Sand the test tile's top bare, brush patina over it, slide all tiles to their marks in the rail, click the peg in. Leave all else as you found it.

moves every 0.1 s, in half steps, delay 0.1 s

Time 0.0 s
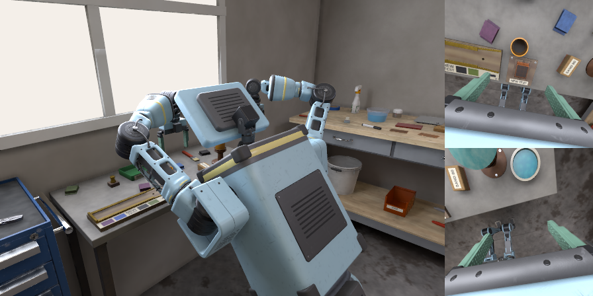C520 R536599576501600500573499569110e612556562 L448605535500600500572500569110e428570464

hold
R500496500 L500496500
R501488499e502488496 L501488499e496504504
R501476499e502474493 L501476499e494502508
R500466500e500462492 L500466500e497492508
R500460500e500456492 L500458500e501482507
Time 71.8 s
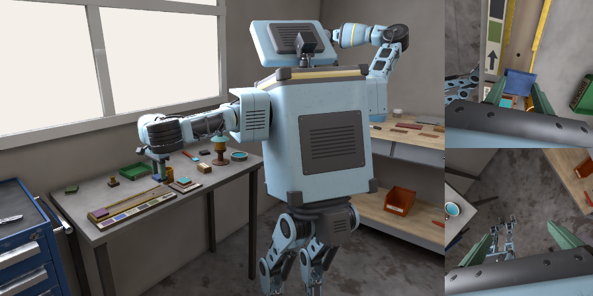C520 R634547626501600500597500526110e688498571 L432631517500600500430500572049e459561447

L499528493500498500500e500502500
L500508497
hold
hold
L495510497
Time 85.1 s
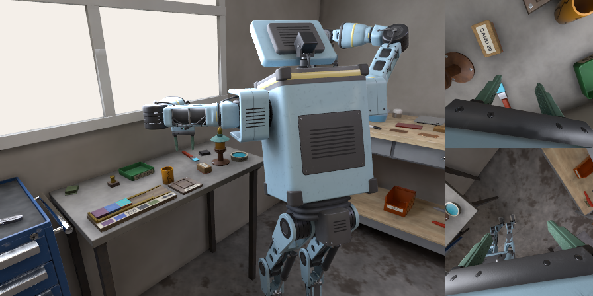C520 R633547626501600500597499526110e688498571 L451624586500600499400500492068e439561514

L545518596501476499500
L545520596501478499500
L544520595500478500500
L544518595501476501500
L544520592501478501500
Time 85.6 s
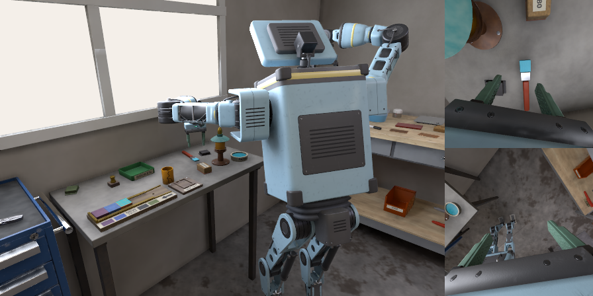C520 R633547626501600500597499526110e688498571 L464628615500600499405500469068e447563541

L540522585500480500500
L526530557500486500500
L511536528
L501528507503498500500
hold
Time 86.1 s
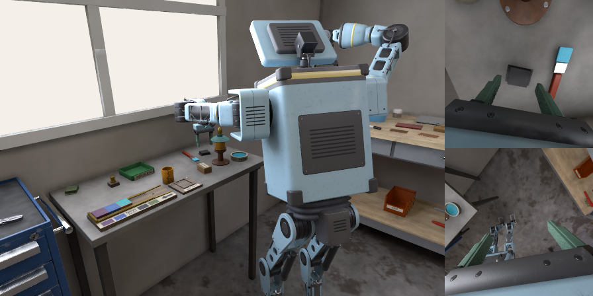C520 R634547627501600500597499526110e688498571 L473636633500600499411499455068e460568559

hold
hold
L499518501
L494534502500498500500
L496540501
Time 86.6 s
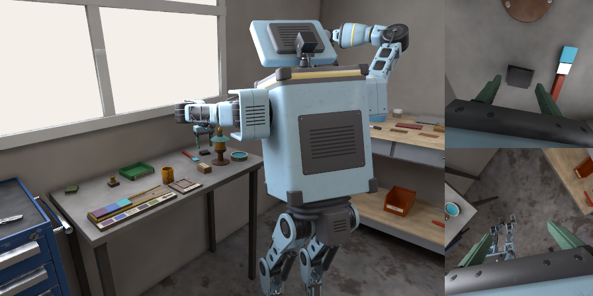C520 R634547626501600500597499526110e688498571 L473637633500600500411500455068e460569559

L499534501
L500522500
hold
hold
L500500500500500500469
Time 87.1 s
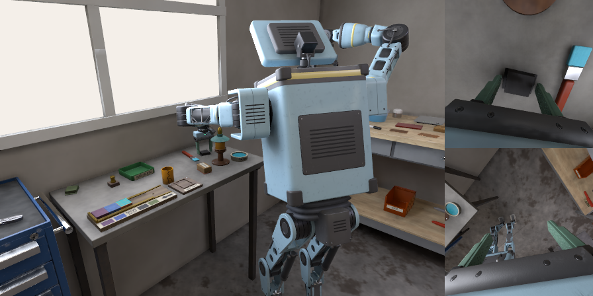C520 R634547626501600500597499526110e688498571 L472645633500600500411500454068e461573559

L500500500
hold
hold
hold
hold
L498474494500498500500e489480494
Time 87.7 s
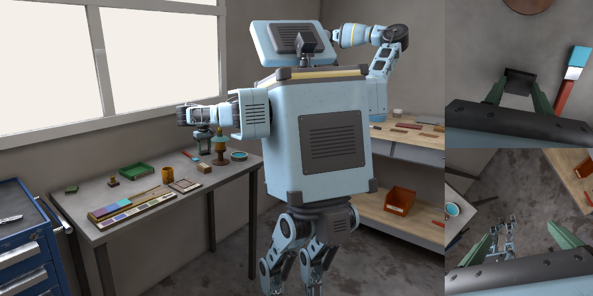C520 R633547626501600500597499526110e688498571 L472645633500600500411500454049e461573559

L495450483500492500500
L484442458500480500500
L477450432500470500500
L472452418499466499500
L471454413499464499500
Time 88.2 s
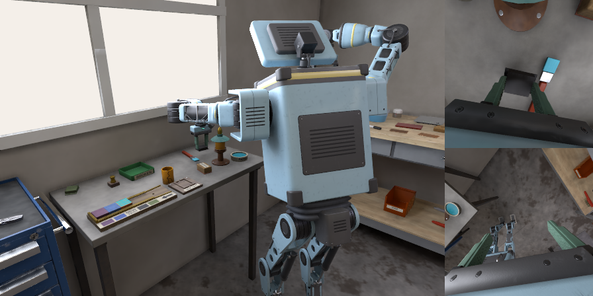C520 R634547626501600500597500526110e688498571 L469634622499600500420500440049e453566551

L470458415499462499500
L471462413500462500500
L470468412499462501500
L468472410497462500500
L469478408499462499500
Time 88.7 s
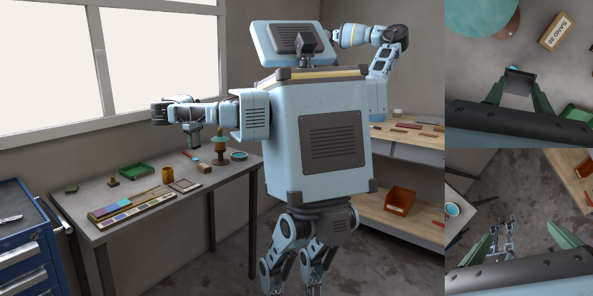C520 R634547626501600500597500526110e688498571 L461623599499600500446500416049e442562528

L469484408499462499500
L469492408499462499500
L469496408500462500500
L469498405500462500500
L469500405497464500500
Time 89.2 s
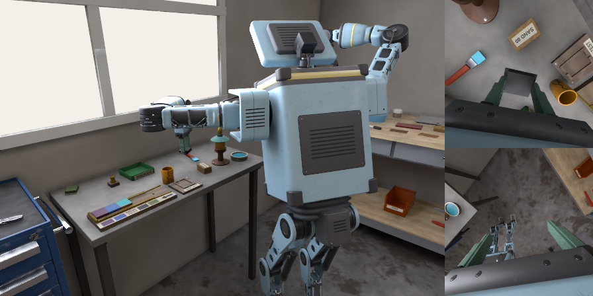C520 R633547626501600500597500526110e688498571 L453620577500600500475500403049e438560501

L467500406497464500500
L467500406500462500500
L467500403500462500500e530504401
L467500406500464500500e537504406
L469500408500464500500e542500409
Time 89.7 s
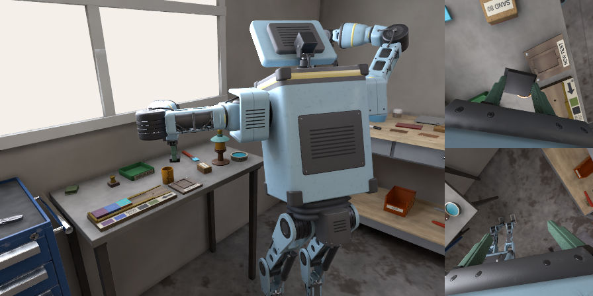C520 R634547626501600500597500526110e688498571 L443620548500600500514500401049e443559474

L469500405497462500500e546498413
L467498406500462500500e550498424
L469502408500464500500e552498427
L471512416500462500500e547498442
L474524429500462500500e539500457
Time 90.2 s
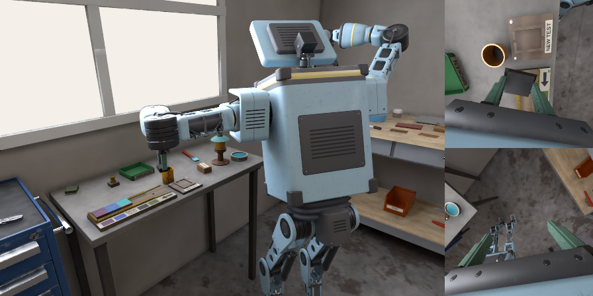C520 R634547626501600500597500526110e688498571 L435621523500600500547500412049e456559451

L483550454497464500500e523502474
L493570480500466500500e504506496
L499570496500476500500e494504505
L500554500500488500500e493504507
L500530500e496504504
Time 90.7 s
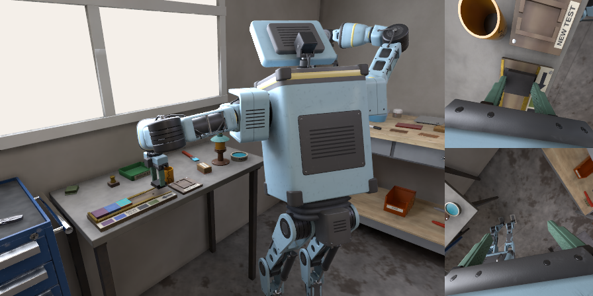C520 R633547626501600500597499526110e688498571 L432636514500600500570500428049e461560446

hold
hold
hold
L495512497
L488524492499498501500
L481518485
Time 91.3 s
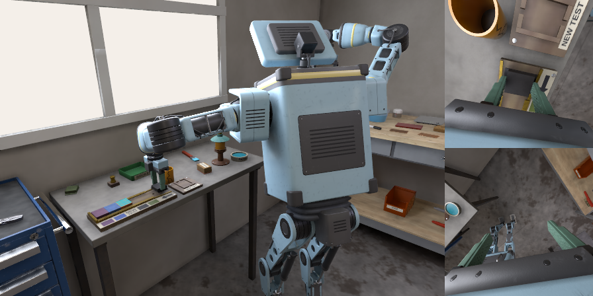C520 R634547626501600500597499526110e688498571 L432639514500600500570500429049e460561447

L476504476
L472500469
L468500467e509504492
L459500457e514504485
L446500446e514502485
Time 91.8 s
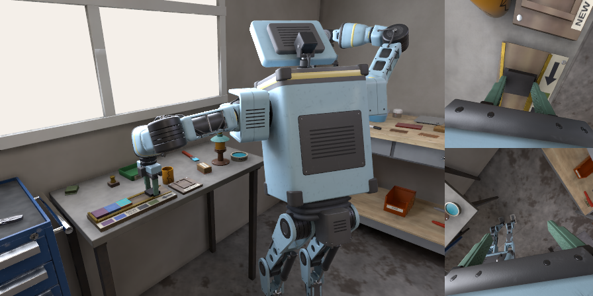C520 R634547626501600500597499526110e688498571 L425641507500600499571500430049e461560445

L446500446e507502493
L455500452e504502496
L468500467
L479500479
L491500490
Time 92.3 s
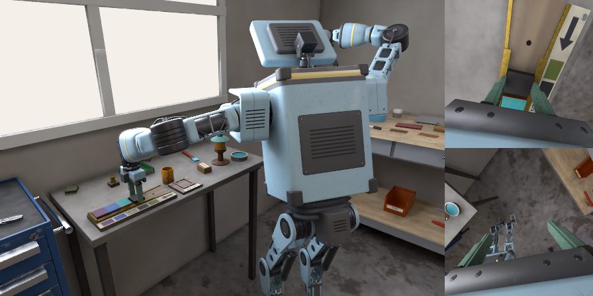C520 R634547626501600500597500526110e688498571 L413641495500600500571500430049e463561443

hold
hold
hold
L499500499500500500513
L499500501
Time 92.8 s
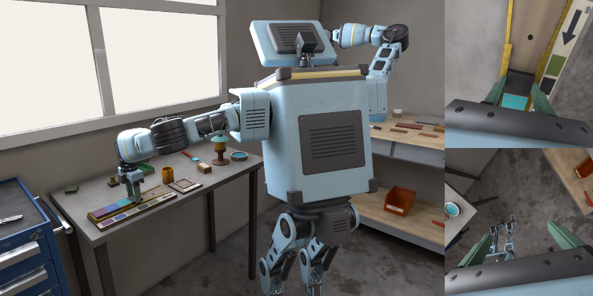C520 R634547626501600500597499526110e688498571 L412641494500600500571500429049e463561443

hold
hold
hold
hold
hold
L500476500
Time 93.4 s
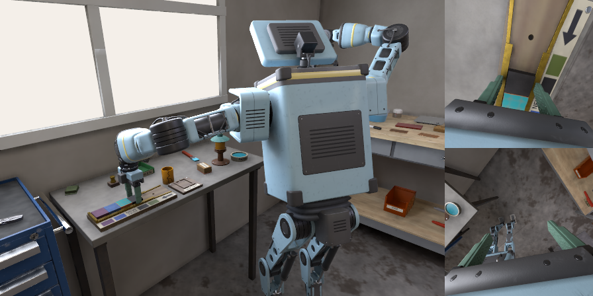C520 R634547626501600500597499526110e688498571 L412641494500600500571500430062e463561443

L500452500
L501438499e512490489
L500434500e512492489
L500440500e509490492
L500452500500500500500e506490495
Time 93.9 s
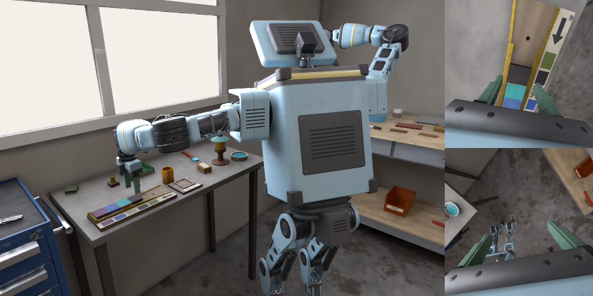C520 R634547626501600500597499526110e688498571 L412629494500600500571500430062e465558441

L500474500
L500490500
hold
hold
hold
B499503500
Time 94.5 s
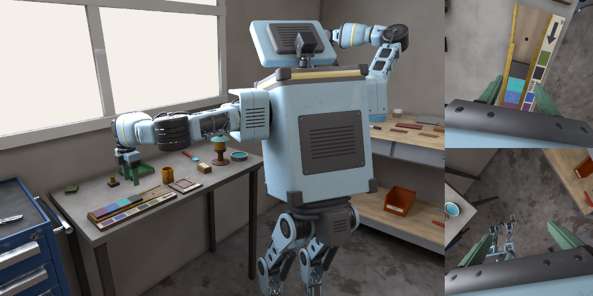C520 R633547626501600500597499526110e688498571 L412622494500600500571500430062e466557441

B497507500
B494512500
B492517500
B490522500
B489526500
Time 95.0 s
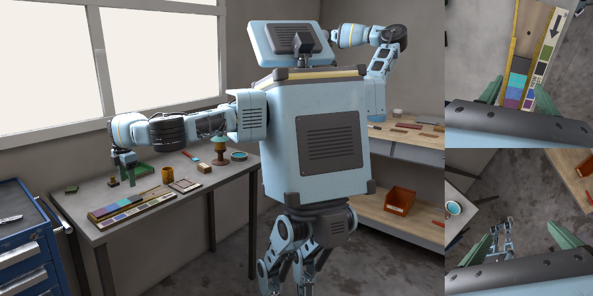C520 R630547623500600500597500526110e684498567 L408622491500600500571500430062e462557437

B487529500
B486532500
B484535500
B484536500
B483537500
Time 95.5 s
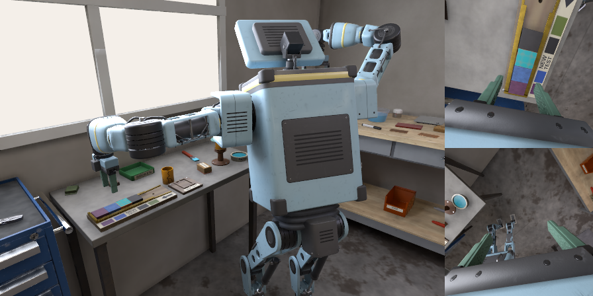C520 R616547612501600500597500526110e670498556 L394622480500600500571500430062e448557426

B483537500
B484536500
B485535500
B485533500
B486530500
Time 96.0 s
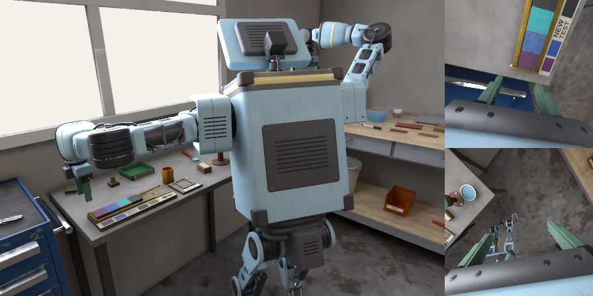C520 R599547598501600500597499526110e653498543 L377622466500600500571500430062e431557413

B488527501
B490523501
B492519500
B493514499
B496509500
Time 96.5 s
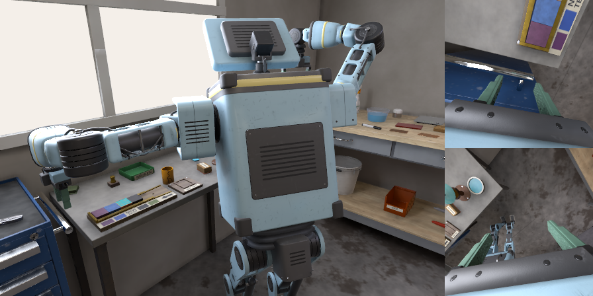C520 R587547589501600500597499526110e641498533 L365622456500600500571500430062e420557403

B498504500
hold
hold
hold
hold
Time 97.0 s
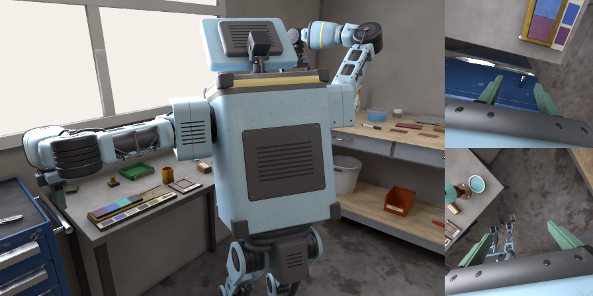C520 R585547587501600500597499526110e639498531 L363622454500600500571500430062e417557401

L487504525499506501506
L477508555499512501500
L467512580497516503500e444506558
L461514591496518504500e439510570
L458512597497520505500e439508581
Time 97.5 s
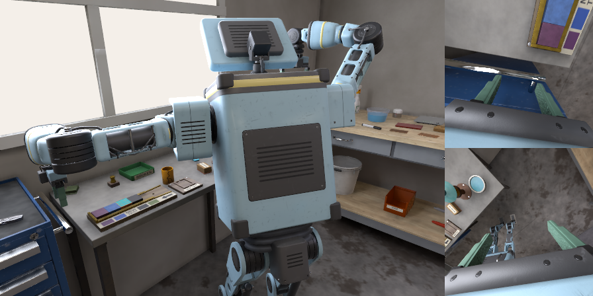C520 R585547587501600500597499526110e639498531 L359624464499600499566500425068e410557409

L459514598497520505500e444506585
L459514598497520505500e451508586
L457512600498520504500
L458514597497520505500
L458512597498520507500
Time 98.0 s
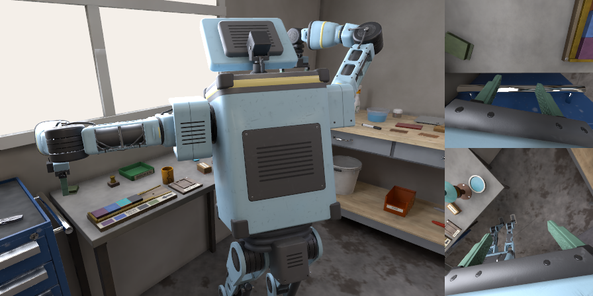C520 R585547587501600500597499526110e639498531 L349627488495600496552500415068e395559432

L457514600498522507500
L459514598500520506500
L459514595500520506500
L462516587498518507500
L472528559498512504500
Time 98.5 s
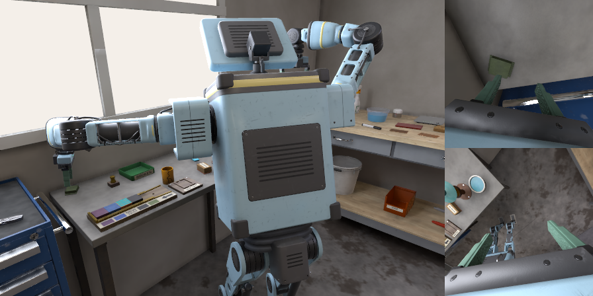C520 R585547587501600500597499526110e639498531 L336631517489599496533500406068e389562461

L486536529500506503500
L495526507
hold
L499500499
hold
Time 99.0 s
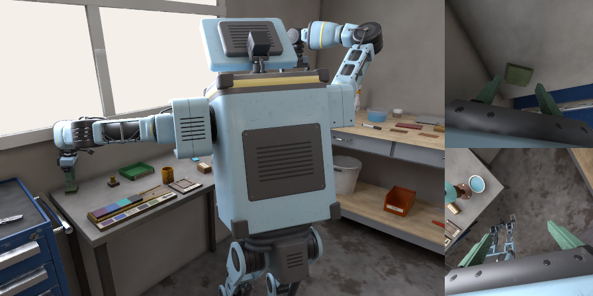C520 R585547587501600500597499526110e639498531 L332637526487599496527500404068e390565472

hold
L499516501e501498507
L497532503500502500500
L497536503
L499532501
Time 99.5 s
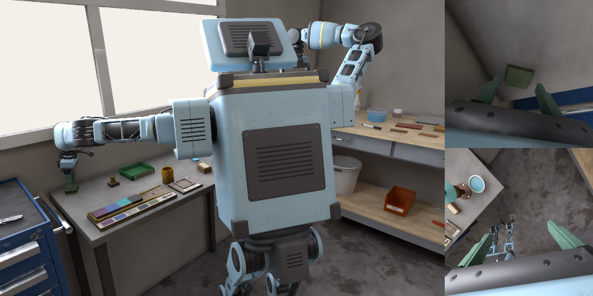C520 R585547587501600500597499526110e639498531 L332641526486599496527500404068e390566474

L500520500
hold
hold
L500500500500500500469
hold
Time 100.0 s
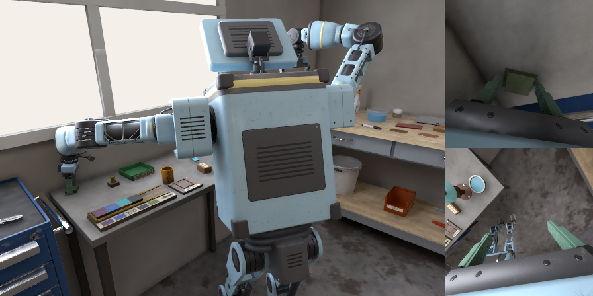C520 R585547587501600500597499526110e639498531 L332645526486599496526500404068e391568476

L500500500
hold
hold
hold
L507478499500504500500
L516458497500512500500
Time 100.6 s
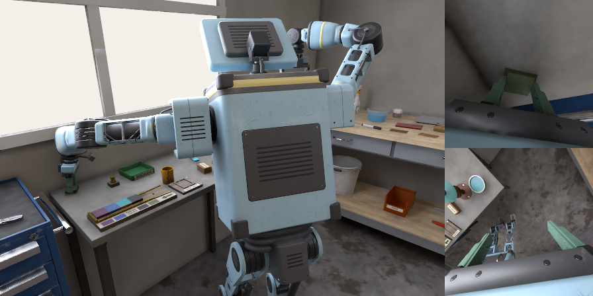C520 R585547587501600500597499526110e639498531 L332645526486599496526500404049e391568476

L529462496501522501500
L543480494500532500500
L550492496501536499500
L550498496501538499500
L547498496500538500500
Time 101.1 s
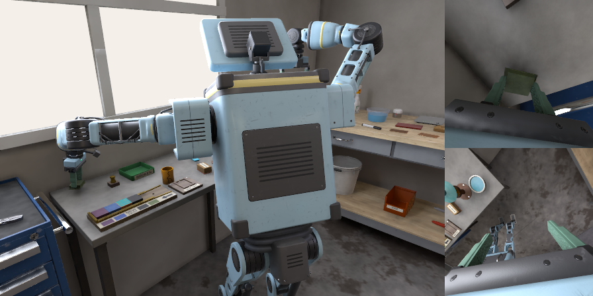C520 R585547587501600500597499526110e639498531 L339638525486599499508500400049e389563464

L548498494499538499500
L550498496499536499500
L550498496500536500500
L550496496500538500500
L550498493500538500500
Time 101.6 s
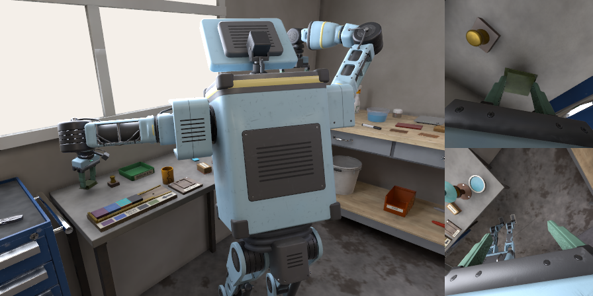C520 R585547587501600500597499526110e639498531 L354638524487599504470500405049e390562454

L550498493500536500500
L550498496500536500500
L550496496500538500500
L550496493500538500500
L550498493501536499500
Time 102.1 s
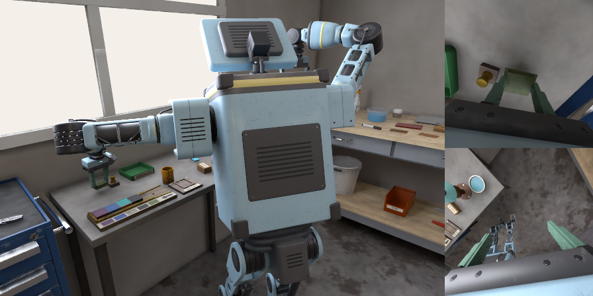C520 R585547587501600500597499526110e639498531 L367637522488599509438500421049e391561446

L550498496500536497500
L550498496499536499500
L550498493500538500500
L550498493500538500500
L551498494500536500500
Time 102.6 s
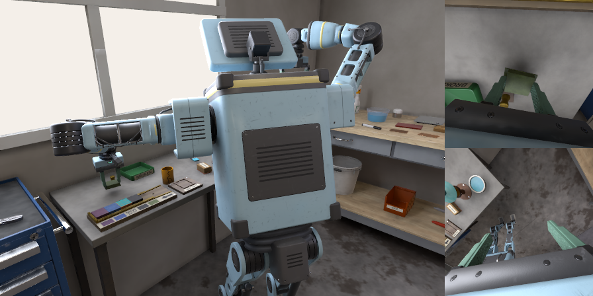C520 R585547587501600500597499526110e639498531 L381637521493599512415500447049e392560441

L551498494500536500500
L550496493500538500500
L548496494500538500500
L550498496500536500500
L551498494500536500500
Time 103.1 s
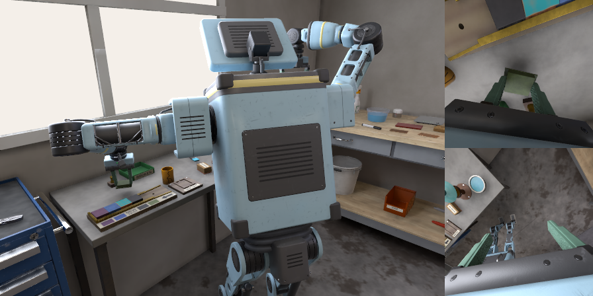C520 R585547587501600500597499526110e639498531 L394636519497599514402500480049e393559438

L550498493499538499500e499506493
L550498493499538499500
L550496493501536499500
L551498492500536500500
L550498493500536500500
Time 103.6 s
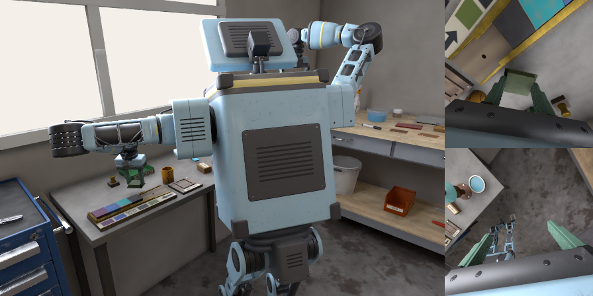C520 R585547587501600500597499526110e639498531 L408635518502599514401500515049e394560438

L550498493500538500500
L550496493500538500500
L550496493500536500500
L550498493499536499500
L550498493499536499500
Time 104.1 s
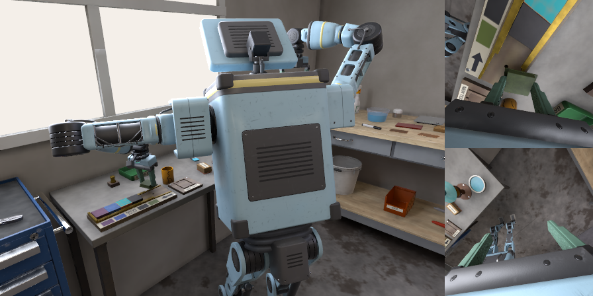C520 R585547587501600500597499526110e639498531 L421635516506599512412500547049e393560439

L547500493500534500500
L536512495501528499500
L524522497501518499500
L511518498500508500500
hold
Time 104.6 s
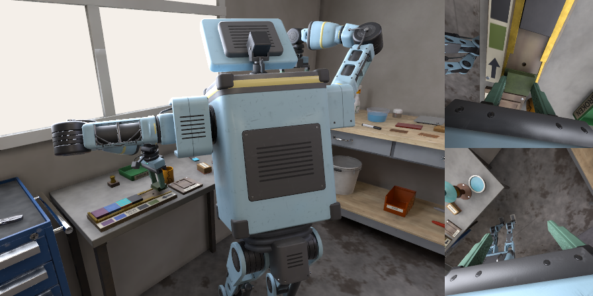C520 R585547587501600500597499526110e639498531 L432637514510599510428500570049e392561444

hold
hold
L492512500
L483522499
L477518489
